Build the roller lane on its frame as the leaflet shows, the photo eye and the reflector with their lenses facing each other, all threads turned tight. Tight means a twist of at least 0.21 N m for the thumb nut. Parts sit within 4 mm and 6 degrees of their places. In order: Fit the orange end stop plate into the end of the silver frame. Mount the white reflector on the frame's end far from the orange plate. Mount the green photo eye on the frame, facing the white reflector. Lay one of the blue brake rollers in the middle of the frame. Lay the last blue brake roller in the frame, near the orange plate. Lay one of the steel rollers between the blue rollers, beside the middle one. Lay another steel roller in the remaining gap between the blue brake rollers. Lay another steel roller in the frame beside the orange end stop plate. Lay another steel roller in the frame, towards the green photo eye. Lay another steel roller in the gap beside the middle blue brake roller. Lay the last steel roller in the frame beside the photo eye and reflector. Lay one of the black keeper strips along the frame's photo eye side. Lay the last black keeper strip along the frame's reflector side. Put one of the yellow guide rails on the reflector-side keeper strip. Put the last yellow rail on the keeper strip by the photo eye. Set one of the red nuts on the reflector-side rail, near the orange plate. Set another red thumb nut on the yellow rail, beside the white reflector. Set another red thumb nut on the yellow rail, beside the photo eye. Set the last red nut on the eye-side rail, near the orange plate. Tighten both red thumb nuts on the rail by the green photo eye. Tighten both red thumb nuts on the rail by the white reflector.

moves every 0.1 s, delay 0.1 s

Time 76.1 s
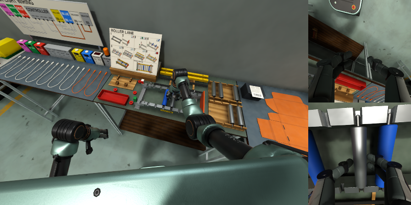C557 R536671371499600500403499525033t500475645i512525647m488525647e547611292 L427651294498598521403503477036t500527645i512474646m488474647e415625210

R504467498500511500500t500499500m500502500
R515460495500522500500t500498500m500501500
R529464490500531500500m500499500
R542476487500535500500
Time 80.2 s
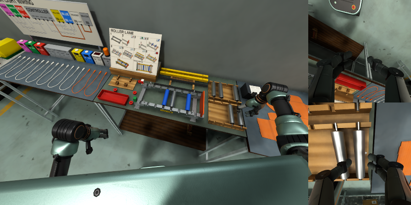C557 R648667339500600500597500476038t500472645i512527647m488527647e618598267 L427651294498598520403503477036t500527645i512474646m488474647e415625210

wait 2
R498507498500501500500
R497516497
R497520497501501499500
R499516499
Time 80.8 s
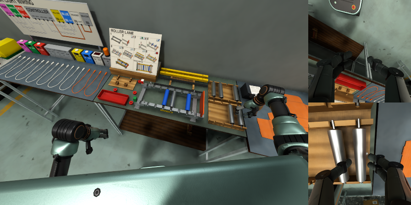C557 R648672339500600500597500475038t500472645i512527647m488527647e616599267 L427651294498598520403503477036t500527645i512474646m488474647e415625210

R499509499
R499502499500500500500
R499499499t500499500
hold
Rt500503500i500495500m500496500
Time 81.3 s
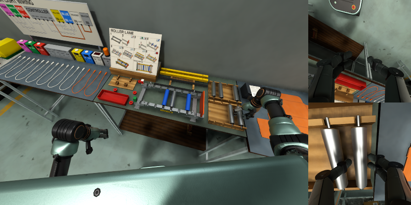C557 R648676339500600500597500475038t500472645i512527647m488527647e615601268 L427651294498598521403503477036t500527645i512474646m488474647e415625210

Rt500504500m500495500
Ri500495500m500495500
Rt500504500i500494500m500501500
Rt500504501i500498500m500501500
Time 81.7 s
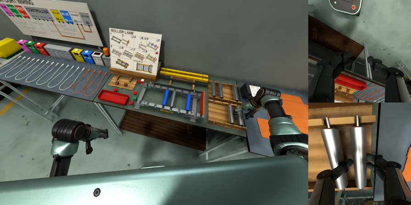C557 R648676339500600500597500475030t500476645i512523647m488523647e615601268 L426651294498598520403503477036t500527645i512474646m488474647e415625210

Rt500501501i500500499
Rt500512496i500489496m500489497
Rt500524489i500478492m500478493
R499496499t500533481i500470488m500471488
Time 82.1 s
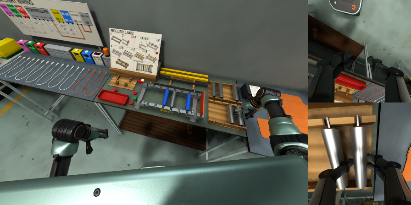C557 R648676339500600500597500475027t500478646i512523646m488523646e615601268 L427651294498598520403503477036t500527645i512474646m488474647e415625210

R499481499t500532482i500472488m500473489
R497465500t500532482i500471488m500472488
R490455501
R480452503
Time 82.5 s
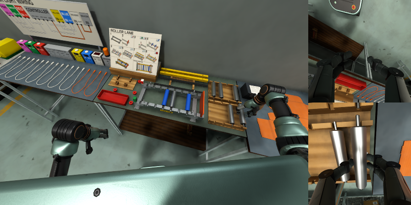C557 R647667339500600500597500475025t500480644i512522646m488522646e617599265 L426651294498598520403503477036t500527645i512474646m488474647e415625210

R468460507
R458471511
R451482513
R449488514
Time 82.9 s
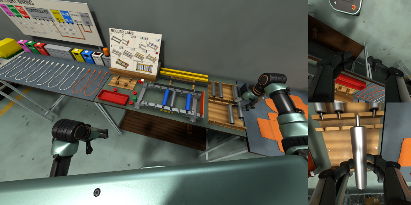C557 R633653343501600500597499475025t500480644i512522646m488522646e620596264 L426651294498598521403503477036t500527645i512474646m488474647e415625210

R448494514
R448497513
R448498513
R448498514
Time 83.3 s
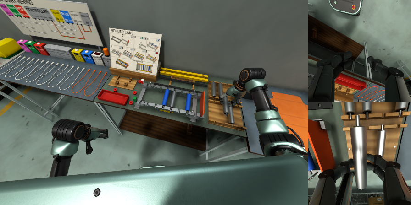C557 R611651349501600500597500475025t500480644i512522646m488522646e609605269 L427651294498598520403503477036t500527645i512474646m488474647e415625210

R447498514
R447498514
R448498514
R449498513
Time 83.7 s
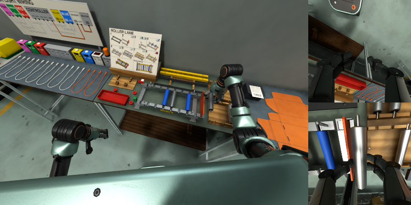C557 R589651355500600500597500475025t500480644i512522646m488522646e592613278 L427651294498598520403503477036t500527645i512474646m488474647e415625210

R448498513
R449498513
R448498513
R450500513
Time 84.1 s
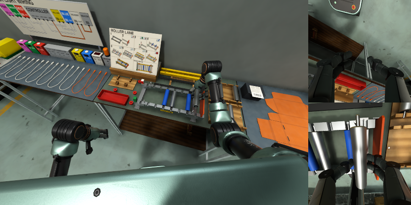C557 R567651362500600500597500475025t500480644i512522646m488522646e573616285 L427651294498598520403503477036t500527645i512474646m488474647e415625210

R454509512
R461519510
R476526505
R491527501
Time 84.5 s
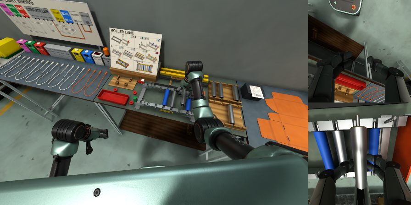C557 R549657367501600500597499475025t500480644i512522646m488522646e556614289 L427651294498598520403503477036t500527645i512474646m488474647e416625209

R500521499
R501512498
R501504499
hold
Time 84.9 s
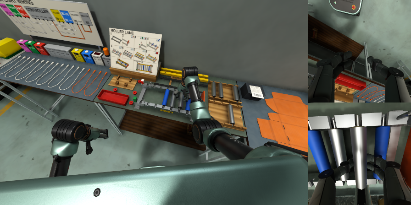C557 R548665367500600500597500475025t500480644i512522646m488522646e554615288 L427651294498598520403503477036t500527645i512474646m488474647e415624209

hold
hold
hold
hold
R501498498
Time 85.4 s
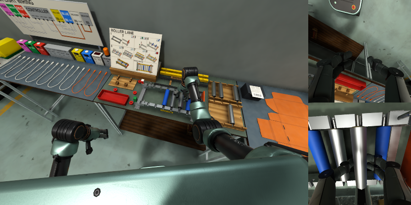C557 R548665367500600500597500475025t500480644i512522646m488522646e555615288 L427651294498598520403503477036t500527645i512474646m488474647e415624209

R502498498
hold
hold
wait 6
R500501499
